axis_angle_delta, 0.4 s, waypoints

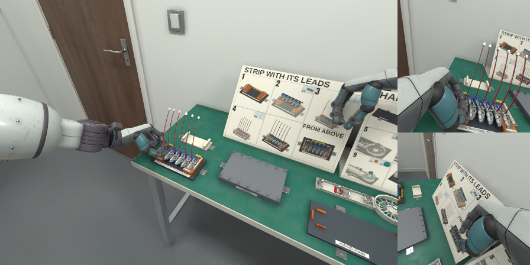R 764 -380 197, -24 20 -95, 94 31 -17, 15, tips 21 40 153, 30 75 154, 6 75 154. L 753 190 32, -4 -71 -70, -100 6 0, 0, tips 26 -48 132, 28 -67 135, 9 -55 79. Base. Camera 244 9 525, 79 8 -61, 10 -100 0

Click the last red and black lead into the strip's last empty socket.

right position: 0.0 0.0 0.0; gripper: 1.4; thumb: 0.0 0.0 0.0; index: 0.0 0.1 0.0; middle: 0.0 0.0 0.0
left position: 0.0 0.4 0.8; gripper: 0.1; thumb: 0.0 0.7 0.0; index: -0.1 -0.7 0.0; middle: 0.0 0.1 0.4
base: 0.0 0.0 0.0
